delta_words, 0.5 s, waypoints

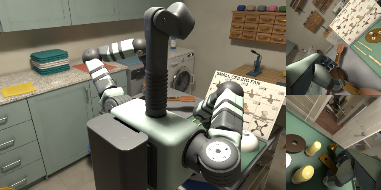R 345 711 760, 1 100 0, 27 -1 -96, 18, tips 14 18 90, 14 61 91, 5 36 62, -8 34 56. L 78 430 1078, 0 100 0, -60 0 -80, 48, tips 13 -9 104, 17 -70 106, 4 -70 105, -10 -71 103. Base. Camera 712, -1 42 91, 100 1 0

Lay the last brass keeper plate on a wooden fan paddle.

R down 3 away 1 tipaway 0 close 1t500498501i500494500m500500500r500500499 L away 1 ccw 1 open 1t500500500i501500499m500499501r500500500 B500500500
